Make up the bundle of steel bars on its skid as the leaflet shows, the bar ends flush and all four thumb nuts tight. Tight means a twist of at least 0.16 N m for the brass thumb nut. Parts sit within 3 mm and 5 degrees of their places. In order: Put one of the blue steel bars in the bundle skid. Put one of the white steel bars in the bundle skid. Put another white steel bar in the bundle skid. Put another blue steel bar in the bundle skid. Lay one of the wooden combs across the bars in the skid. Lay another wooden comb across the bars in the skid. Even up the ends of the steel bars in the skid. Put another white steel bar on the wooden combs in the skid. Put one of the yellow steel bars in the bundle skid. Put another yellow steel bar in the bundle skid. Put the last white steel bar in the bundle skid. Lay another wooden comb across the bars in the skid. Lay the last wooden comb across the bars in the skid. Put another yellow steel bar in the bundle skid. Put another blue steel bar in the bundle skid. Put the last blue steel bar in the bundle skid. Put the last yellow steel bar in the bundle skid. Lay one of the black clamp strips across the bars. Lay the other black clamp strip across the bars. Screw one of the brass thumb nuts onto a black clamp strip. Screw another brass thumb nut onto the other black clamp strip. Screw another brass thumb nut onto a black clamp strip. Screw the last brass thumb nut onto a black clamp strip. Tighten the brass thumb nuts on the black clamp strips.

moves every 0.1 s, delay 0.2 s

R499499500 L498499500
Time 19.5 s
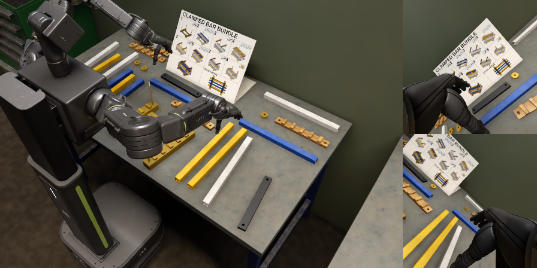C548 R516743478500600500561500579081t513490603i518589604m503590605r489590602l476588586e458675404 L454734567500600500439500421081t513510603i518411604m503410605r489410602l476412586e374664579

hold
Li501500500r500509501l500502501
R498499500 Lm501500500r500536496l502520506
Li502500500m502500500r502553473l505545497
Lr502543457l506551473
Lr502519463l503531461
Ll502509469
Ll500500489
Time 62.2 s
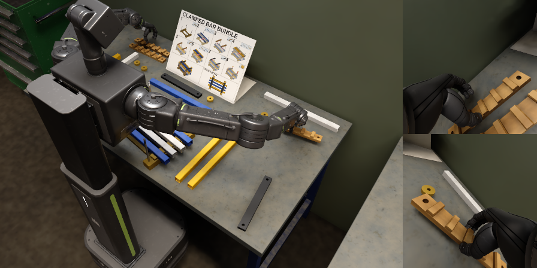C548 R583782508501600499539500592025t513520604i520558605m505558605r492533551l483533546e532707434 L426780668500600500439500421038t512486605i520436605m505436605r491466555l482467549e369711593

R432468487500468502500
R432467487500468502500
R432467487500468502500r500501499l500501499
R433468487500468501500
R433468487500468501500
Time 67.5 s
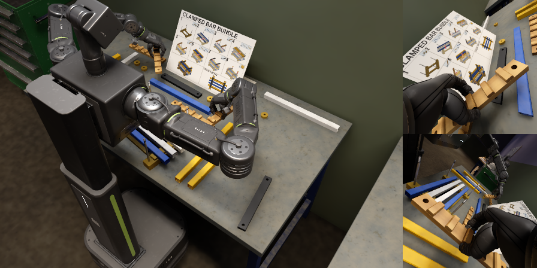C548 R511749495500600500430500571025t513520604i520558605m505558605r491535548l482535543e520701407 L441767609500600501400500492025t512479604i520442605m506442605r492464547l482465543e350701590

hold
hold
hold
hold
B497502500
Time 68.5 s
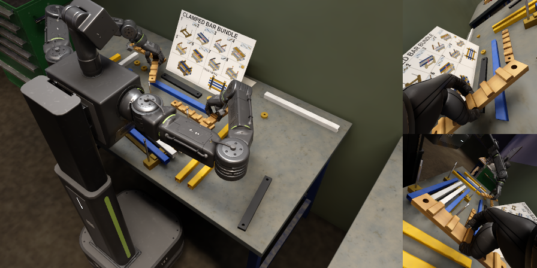C548 R502749492500600500430500571025t513520604i520558605m505558605r491535548l482535543e509701403 L433768598499600500400499503025t512479604i520442605m506442605r492464547l482465543e339702586

B452530502
B456527502
B465522501
B476515500
B489506500
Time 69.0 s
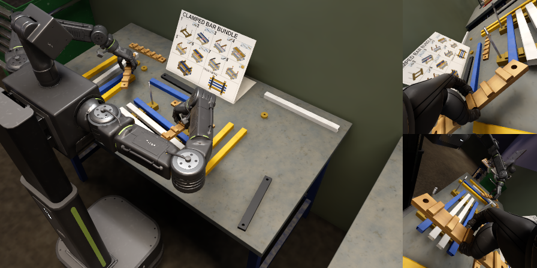C548 R473748482501600500430500571025t513520604i520558605m505558605r491535548l482535543e484701395 L405768588500600500400500502025t512479604i520442605m506442605r492464547l482465543e313702576

hold
hold
hold
hold
hold
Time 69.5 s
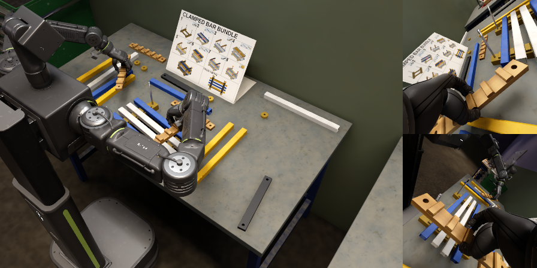C548 R472749481500600500430500571025t513520604i520558605m505558605r491535548l482535543e481701393 L403768587499600500400499502025t512479604i520442605m506442605r492464547l482465543e310702575

R491497504502500502500 L501494488500505500500
R487497510505500505500 L507490476500510500500
R481497514508500508500 L512482460499516499500
R478498515509500509500 L514477448499521498500
R479499512509500508500 L515473439498525497500
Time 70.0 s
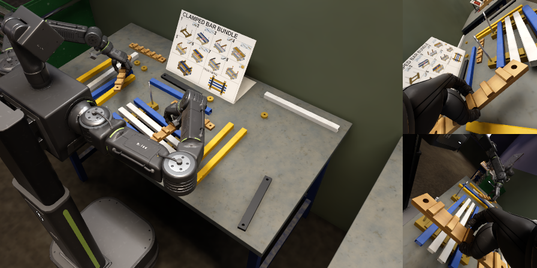C548 R468748484495600505430493571025t513520604i520558605m505558605r491535548l482535543e481701394 L405765580500600500401500512025t512479604i520442605m506442605r492464547l482465543e311701575

R484500509507500507500 L515471435497527496500e517494505
R490500505505500504500e501501501 L516471433496528495500e520494505
L516471434495527493500e524496505
L515475438495526491500e522501505
R499499500 L513480443494523491500e524504504
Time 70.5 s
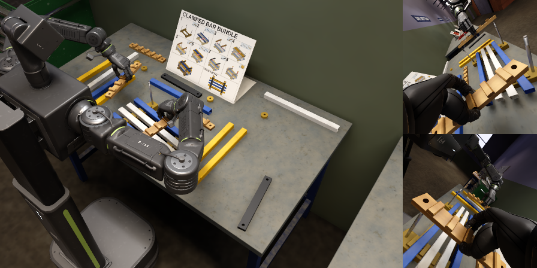C548 R461748489487598514431481570025t513520604i520558605m505558605r491535548l482535543e482702395 L412753553505600495413507549025t513479604i520442605m506442605r492464547l482465543e318699577

L510488454495519492500
L507495466496514493500
L504498481
hold
L499500497499501499500m499508498
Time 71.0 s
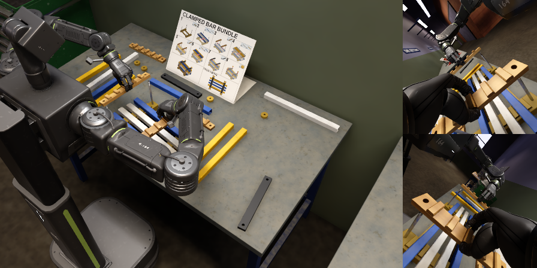C548 R461748489487598514431481570025t513520604i520558605m505558605r491535548l482535543e482702395 L417748534514598487430519569025t513479604i520442605m506442605r492464547l482465543e325701578

hold
hold
R501500500502501501500 L501501501498500499500
R503502500503501502500 L502503501497501499500
R502505500503501502500 L502506501
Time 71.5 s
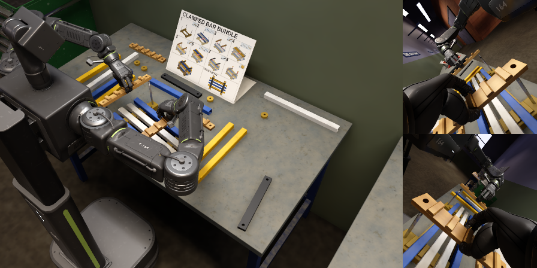C548 R461748489486598515431480570025t513520604i520558605m505558605r491535548l482535543e482702395 L417748533515598486431521569025t513479604i519442605m505441605r492464547l482465543e326701578

R500507499 L500508500
R499505500 L500506499
R498503500 L500503498
R496501502 L501501497
R495501503 L503501495
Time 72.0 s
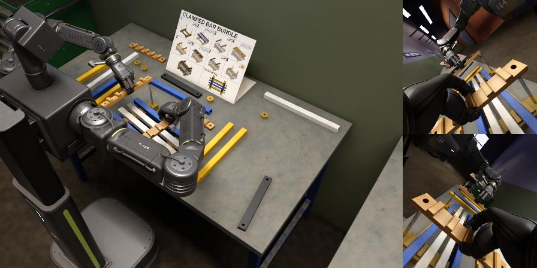C548 R462750489485597518432477570025t513520604i520558605m505558605r491535548l482535543e481702394 L418751534515597483432523570025t513479604i519442605m505442605r492464547l482465543e326704578

R495501504498500498500 L503501496502500502500
R496500503495500496500 L502500497505500504500
R497501501492500492500 L500501498508500508500
R497501501490500489500 L499501499511500510500
R498501501491500490500 L499502500510500509500
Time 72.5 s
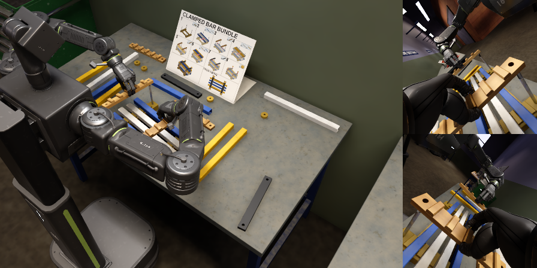C548 R461751490489599513431483571025t513520604i520557605m505557605r491535548l482535543e483703397 L419752532511599488431516570025t513479604i519441605m505442605r492464547l482465543e330701579

R499501500493500493500 L499501499507500506500e513485500
L499500499
hold
R498499500500500499500
R499499500
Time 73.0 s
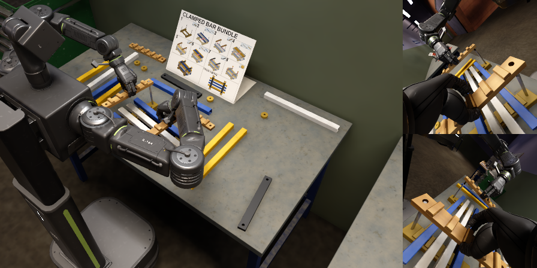C548 R461752490498600503430497571025t513520604i520557605m505557605r491535548l482535543e485702400 L419752533502600497430503571025t513479604i519441605m505442605r492464547l482465543e336696579

hold
Lt500483495
hold
L498499500500501500500
L498499500500502500500
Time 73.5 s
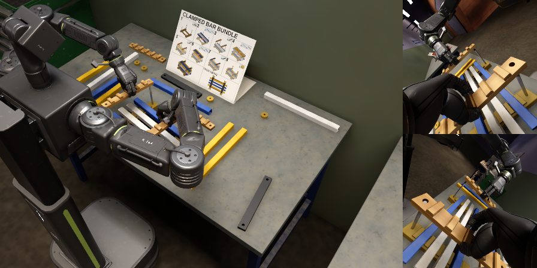C548 R461752490499600503430497571025t513520604i520557605m505557605r491535548l482535543e485702400 L419752533502600497430503571025t512479604i519442605m505442605r492464547l482465543e336696579

hold
L498499500502501499500
L498499499503501497500
L498500499504500496500
L498500499504500496500
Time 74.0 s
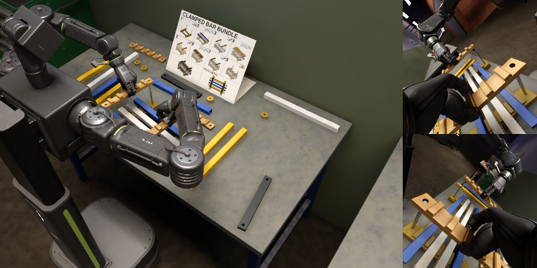C548 R461752490499600503430497571025t513520604i520557605m505557605r491535548l482535543e485702400 L419752533503600499431503573025t512479604i519441605m505442605r492464547l482465543e335696579

L498500499503499497500
hold
hold
hold
R498510499 L499510499
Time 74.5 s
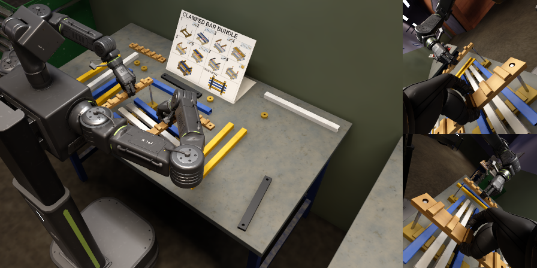C548 R461752490499600503430497571025t513520604i520557605m505557605r491535548l482535543e485702400 L418753533507600503431503572025t512479604i519441605m505442605r492464547l482465543e334695579

R498522499 L499522500
R498535499 L500535500
R499543500 L500543500
R498546500500500499500 L499546500e510521499
R498545499 L499545500500500500500
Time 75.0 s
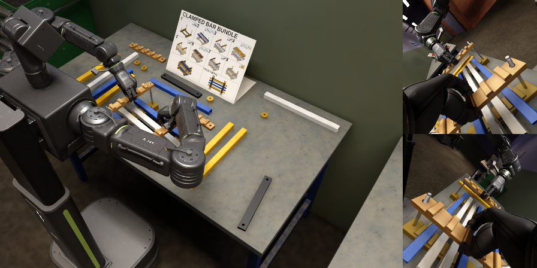C548 R461763490499600503430497571025t513520604i520557605m505557605r491535548l482535543e486704402 L419763533507600503431503572025t512479604i519441605m505442605r492464547l482465543e336701579

R498536499 L499537500
R499526499500500499500t502515496i499493498m499492497r500501499 L499527499t500487497i500506499m500506498
R498514500t500505499i500498500m500497499r500501500 L499515499500500500500t500496499i500502499m500502499
R498506501t500499500i500501500m500501500r500499500 L499506499t500501500i500499500m500499500
Rt500499500i500501500m500501500r500499500 L499501499t500501500i500499500m500499500
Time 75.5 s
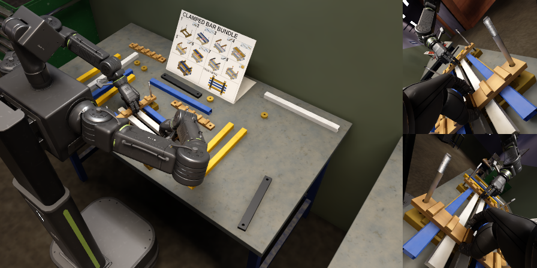C548 R461778490499600503430498571026t513519604i520558605m505558605r491536547l482535543e488707406 L419778533506600502431503572026t512480604i520441605m505441605r492464547l482465543e339708578

Rt500499500i500502500m500502500 Lt500502500i500498500m500498500
Rt500499500i500503500m500503500 Lt500502500i500498500m500498500
R499497500t500498500 L499498500t500501500
R499487499i500501500 L499487499t500501500i500501500r500500501l500500501
R500476499m500502500r500500501l500500501 L498476500i500500501
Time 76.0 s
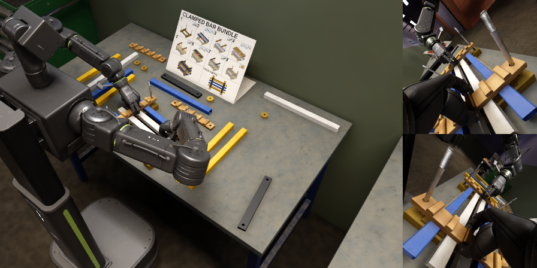C548 R461778490500600503430498571032t513517605i521561605m505561605r491535548l482535543e488708406 L419779533506600502431502572032t512482604i520438605m505438605r492464547l482465543e339709578

R506469498500499500500m500501500r500498502l500498502 L496468505500499500500r500502505l500502505
R514470496t500501500i500501500r500499505l500499502 L492468513i500499500r500501503l500501503
R528479493499498500500l500499504 L487477526
R541490491499497500500i499501500r500500503 L481489538499498501500r500500502l501500501e468494499
R553504489499496500500r500500502 L475500551499497501500
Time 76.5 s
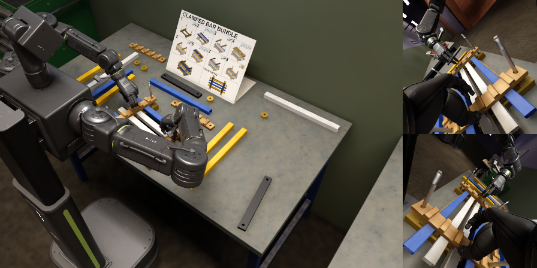C548 R465767489500600503429498571033t513516604i521562605m505562605r492533552l482534546e486705402 L417767537506600502430502572032t512483604i520438605m505438605r492465551l481466547e333703579

R560513487499496500500r500500502l500500501 L471507559499497501500l500500501
R564521485499496500500l500500501 L469511564500497501500r500500502l500500501
R564524485498496499500r500500502 L468513565500497502500l500500501
R561524486498496499500l501500501e510505521 L468513565500496502500r500500502l500500501e478506494
R555523487499496499500l501499501e510505524 L467513564500496502500l500500501e485505496
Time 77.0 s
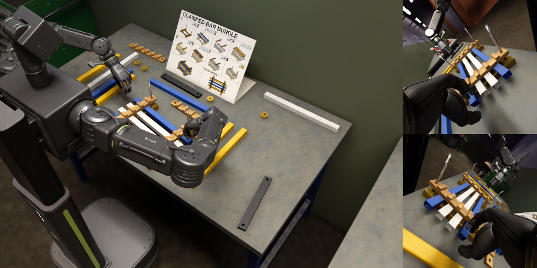C548 R491773483499600501425498566033t513517604i520562605m505562605r492533555l481534549e487705404 L405770562505600501427503568032t512483604i520438605m505438605r492466554l482467549e317706577

R545518489499497498500 L467513564500496502500e491506497
R533513492499497498500 L468513565500497502500e496506498
R518507495 L468513565500497502500e502507499
R508504497 L468513564500497501500e510508502
L470512561501497501500
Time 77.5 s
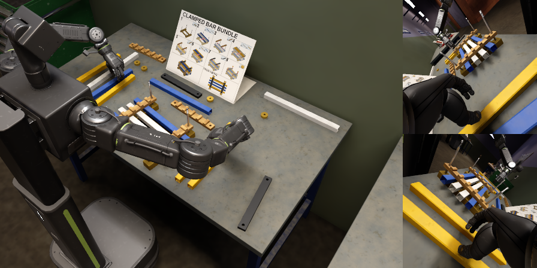C548 R510780479499600500422499562033t513517604i520562605m505562605r492533556l482533550e490707412 L392776591502600500424502565032t512483604i520438605m505438605r492466555l482467549e313709575

L472511555501497502500
L478509544501497502500
L484507532
L491504518
hold
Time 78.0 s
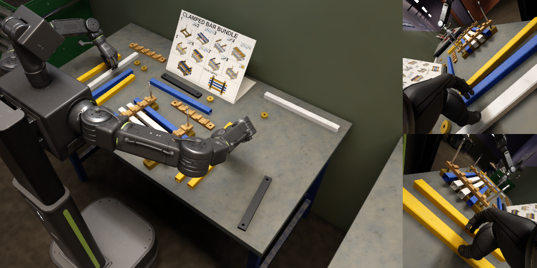C548 R511781479500600500422500562033t513517604i520562605m505562605r492533556l482533550e490707412 L381780614501600500421501561032t512483604i520438605m505438605r492466555l482467549e319713576

hold
hold
hold
hold
hold
L500499500
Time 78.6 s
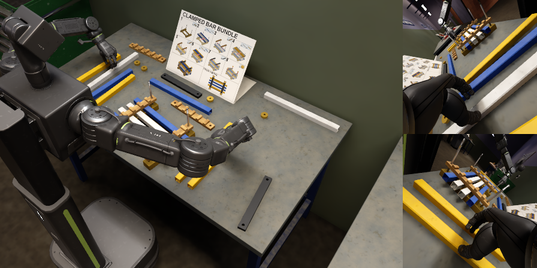C548 R511781479500600500422500562033t513517604i520562605m505562605r492533556l482533550e490707412 L380781616500600500421500561032t512483604i520438605m505438605r492466555l482467549e321713576

hold
L500500500
hold
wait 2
B499501500
B492505500
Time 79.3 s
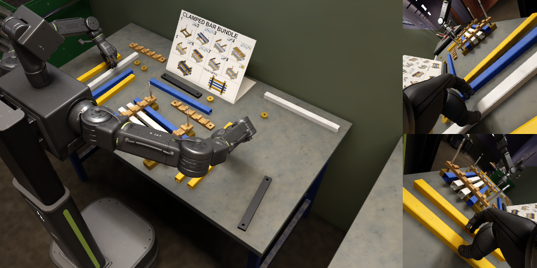C548 R511781479500600500422500562033t513517604i520562605m505562605r492533556l482533550e490707412 L380781616500600500421500561032t512483604i520438605m505438605r492466555l482467549e321713576

B481514499
B469523499
B461528499
B459529499
R499499500 B465525499
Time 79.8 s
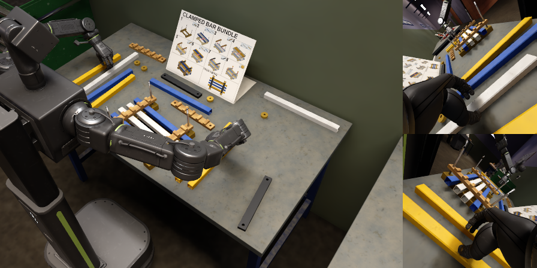C548 R500781475500600500422500562033t513517604i520562605m505562605r492533556l482533550e476707407 L370781612500600501421500561032t512483604i520438605m505438605r492466555l482467549e306713572

B476517500
B490508500
hold
hold
R500500499
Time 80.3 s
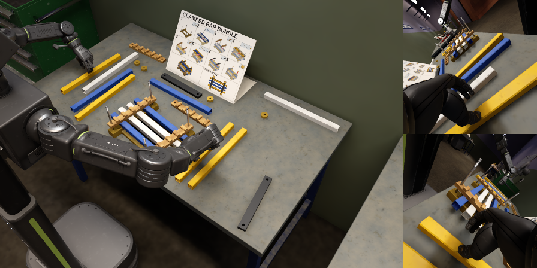C548 R483780470500600500422500563033t513517604i520562605m505562605r492533556l482533550e464707404 L353781608501600500421500561032t512483604i520438605m505438605r492466555l482467549e295714569

hold
hold
hold
hold
hold
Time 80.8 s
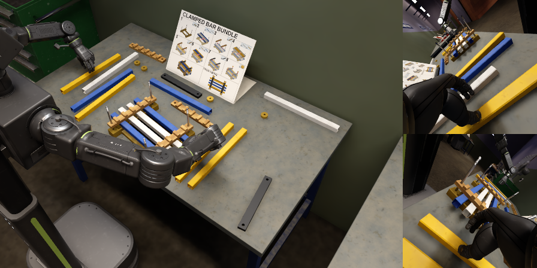C548 R484780470500600500422500563033t513517604i520562605m505562605r492533556l482533550e464707404 L354781608500600501421500561032t512483604i520438605m505438605r492466555l482467549e295713569

hold
hold
R495495505500505500500t500502500i500498500m500497500
R491490512500511500500t500504499i500499500m500498499
R486484521500519500500t500510498i500496499m500495498r500501498l500500499
